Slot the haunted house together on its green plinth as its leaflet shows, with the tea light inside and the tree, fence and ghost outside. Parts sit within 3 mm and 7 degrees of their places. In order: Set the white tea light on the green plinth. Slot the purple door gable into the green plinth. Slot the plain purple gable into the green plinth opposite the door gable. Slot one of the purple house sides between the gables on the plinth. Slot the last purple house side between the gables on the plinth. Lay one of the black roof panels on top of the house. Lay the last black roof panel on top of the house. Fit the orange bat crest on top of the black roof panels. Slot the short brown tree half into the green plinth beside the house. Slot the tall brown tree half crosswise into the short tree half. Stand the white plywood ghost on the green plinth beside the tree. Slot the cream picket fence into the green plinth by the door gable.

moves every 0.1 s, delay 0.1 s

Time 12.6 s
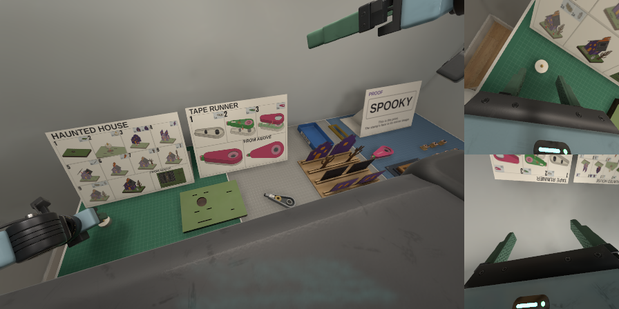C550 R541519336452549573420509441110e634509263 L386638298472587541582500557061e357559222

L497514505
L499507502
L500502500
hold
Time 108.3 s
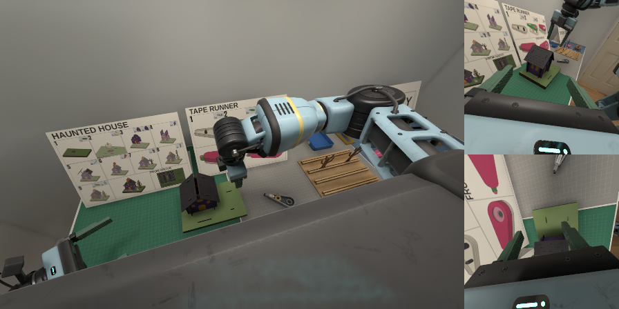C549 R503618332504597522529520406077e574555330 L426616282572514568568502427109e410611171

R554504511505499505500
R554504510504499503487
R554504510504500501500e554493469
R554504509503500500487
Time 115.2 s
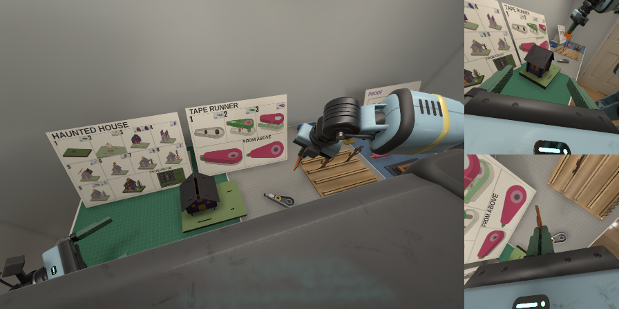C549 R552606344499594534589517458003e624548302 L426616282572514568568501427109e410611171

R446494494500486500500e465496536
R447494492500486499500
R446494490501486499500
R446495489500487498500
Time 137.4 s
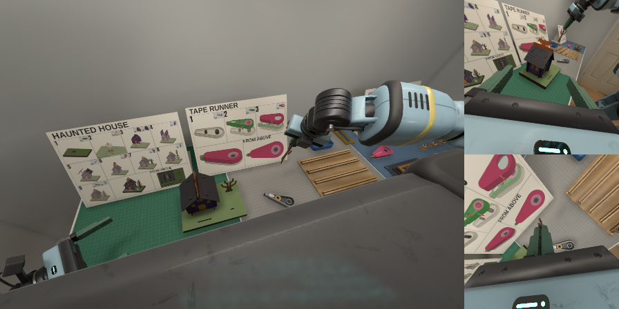C549 R545601351495590544595517476003e619547307 L426616282572514568568501427109e410611171

R447493483500484496500e462496534
R447494483500484496500e458497532
R447495482501483495500e454497530
R447494482501483495500e450495527
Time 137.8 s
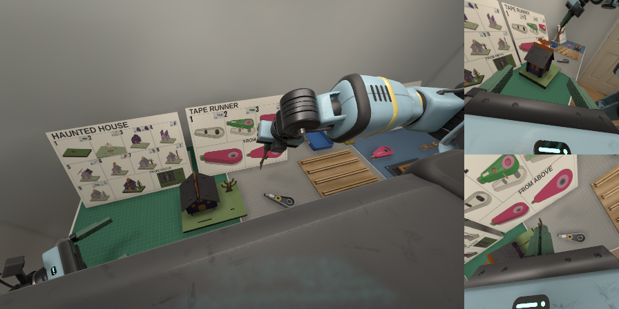C550 R521598343491590542599510500003e601545321 L426616282572514568568501427109e410611171

R448500482501484495500e447497524
R452504483501486495500
R464510487501489496500
R476518491501493497500
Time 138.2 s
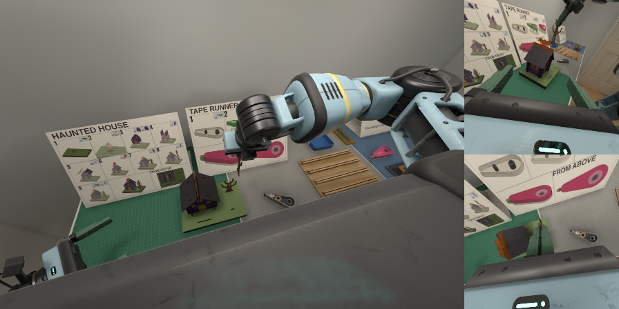C550 R500598335488590541597502523003e580545329 L426616281572514568568501427109e410611171

R489522496501496499500
R497521499
R500516500500500500500
R500510500
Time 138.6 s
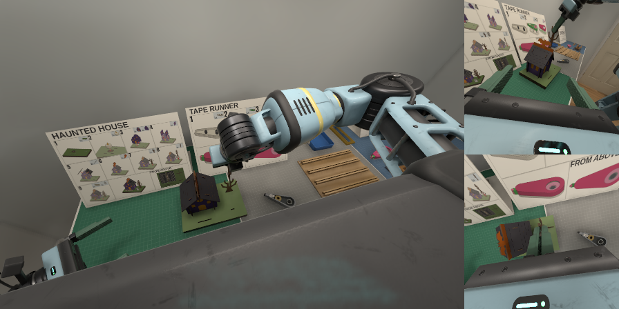C549 R495607334488590542596500528003e576550330 L426616281572514568568502427109e410611171

R500505500
R500503500
hold
hold
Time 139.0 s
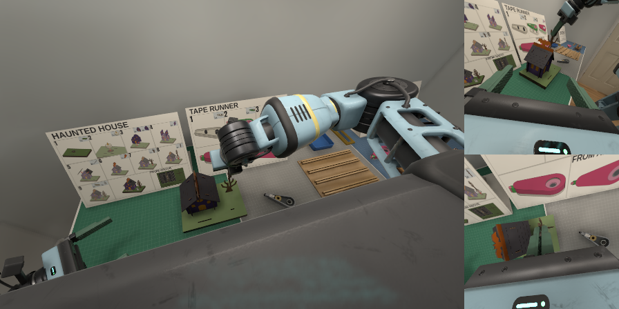C549 R495609334489590542596500527003e576551330 L426616281572514568568502427109e410611171

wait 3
R500502501
R500505502
R500505501
R500504500
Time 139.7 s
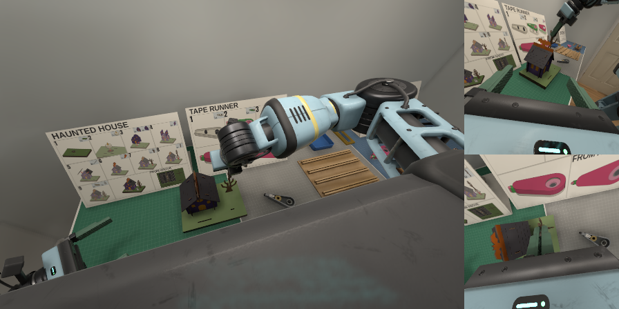C549 R495610334489590542596500527003e576551330 L426616281572514568568502427109e410611171

R499503500
R500504500
R500508500
R500512500
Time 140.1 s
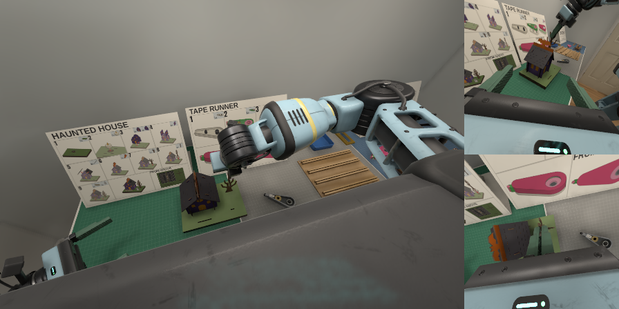C549 R495612334489590542596500527003e576553330 L426616281572514568568502427109e410611171

R500516500
R500519501
R500520501
R500519500
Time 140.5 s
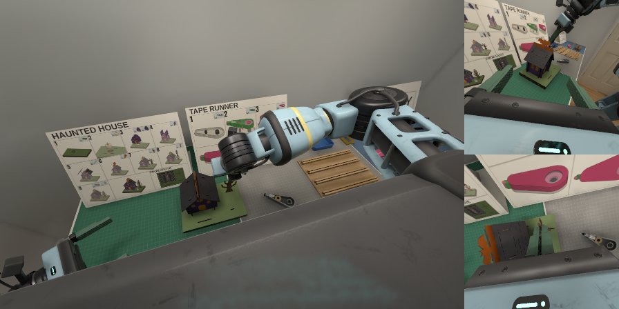C549 R495620335489590542596500527003e575557329 L426616281572514568568501427109e410611171

R500518500
R500517500
R500512500
R500507500
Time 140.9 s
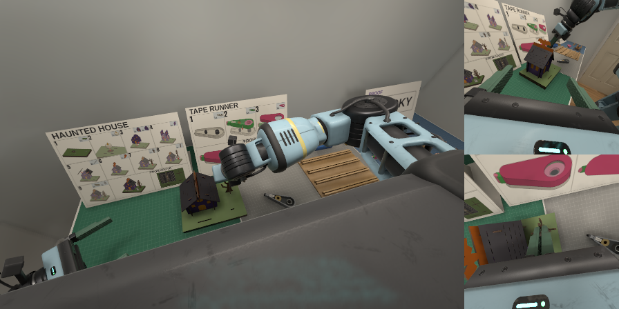C549 R495627335489590542596500527003e575561329 L426616281572514568568502427109e410611171

R500503500
hold
hold
R500501500500500500510
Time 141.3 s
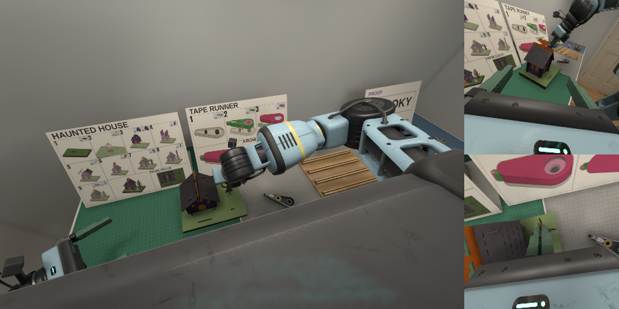C549 R495628335488590542596500527003e575562328 L426616281572514568568502427109e410611171

R500501500500500500506
R500501500
hold
R501494497
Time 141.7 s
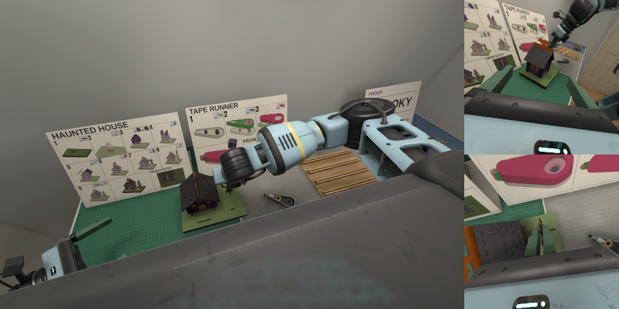C549 R495629334488590542596500527007e575562328 L426616281572514568568501427109e410611171

R502483493
R503473489
R505469485
R507469486499501501500
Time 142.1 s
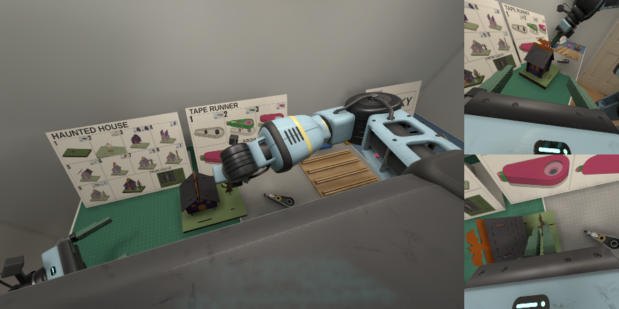C549 R496619330488590542596500527007e576557329 L426616281572514568568502427109e410611171

R510472490499503501500
R520482499498506502506
R533494510496511503500
R542504517494514504500
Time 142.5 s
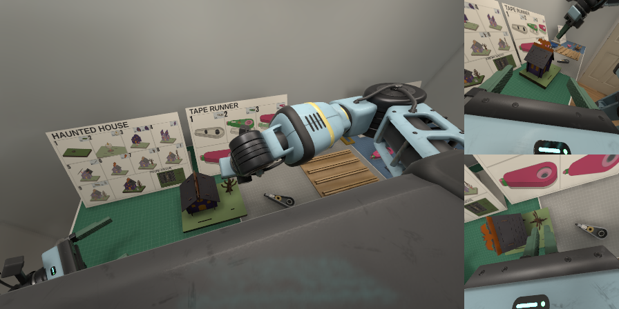C549 R506611329489591540598504518013e586553327 L426616281572514568568501427109e410611171

R547509520494516505500
R550510520495517505504e550498474
R551509517495517504500
R552509513496518503504
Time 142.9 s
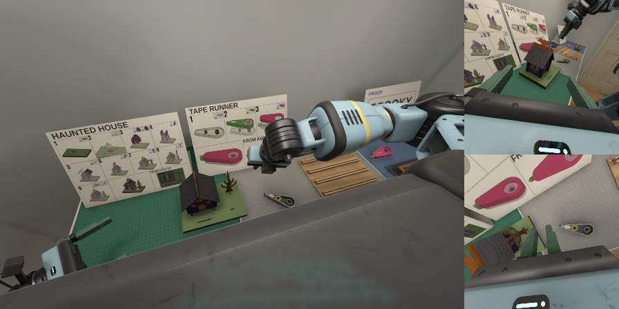C549 R527614338492594534599512493017e608552316 L426616281572514568568502427109e410611171

R553509509497518503500
R553507507498518503504
R554506503498518502500
R554506500498518502500
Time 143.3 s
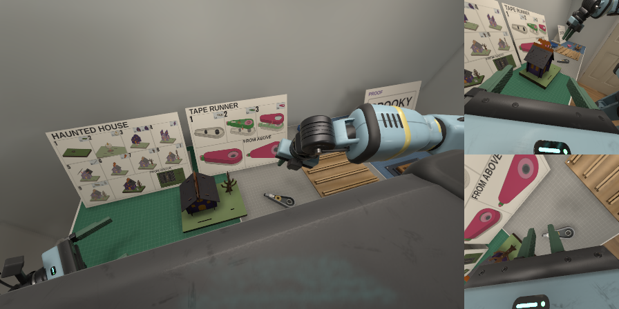C549 R550618341497595532593515465025e625552300 L426616281572514568568502427109e410611171

R555506498498518502500
R555506495498517502500
R554505493497517503500
R553505492496518503503
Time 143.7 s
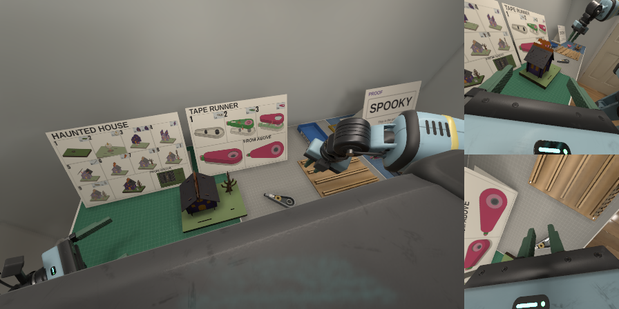C549 R575620339501596529579517442025e636548282 L426616281572514568568502427109e410611171

R553505491495518504500
R551506490494517504500
R550506490494516505500e508494468
R548506490493516505500e506497472
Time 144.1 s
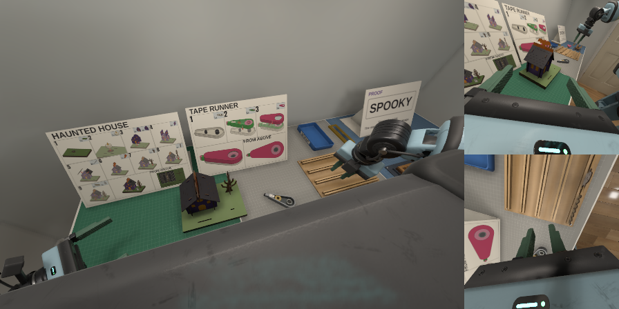C549 R595623335501598521563516424028e641545269 L426616282572514568568502427109e410611171

R547506489491516506500
R544508489490515506500
R543509490490514506500
R538513491490513505500
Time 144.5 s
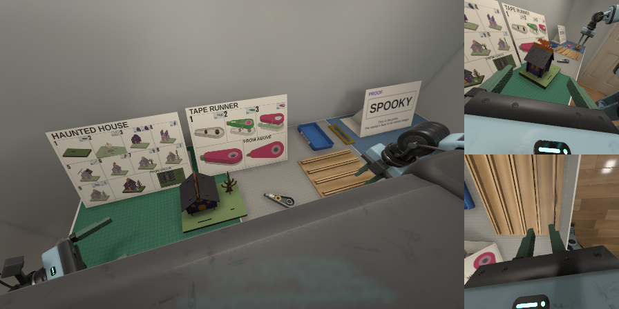C549 R615626331496600508542509410028e643543259 L426616281572514568568502427109e410611171

R532517492491511504500
R521520494494507502500
R509521497497503501500
R501517499499501500500
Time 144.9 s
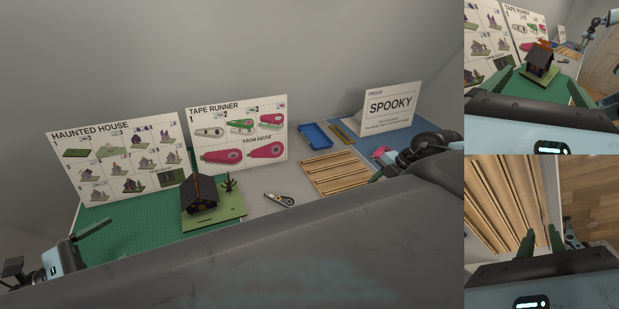C549 R627634328490600498528501404028e643543260 L426616281572514568568502427109e410611171

R499511500
hold
R500501500
hold
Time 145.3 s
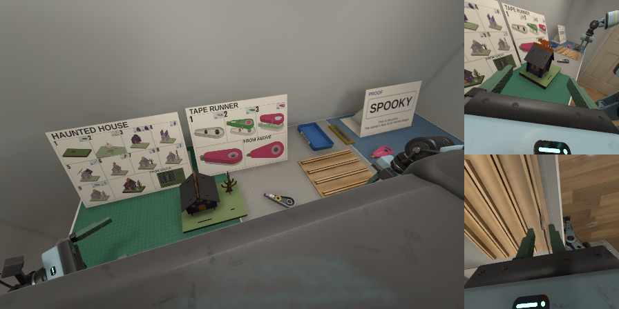C549 R627638327490600497528500404028e642544263 L426616281572514568568502427109e410611171

hold
R498509500501500500500
R496518499
R497520499
R499517499
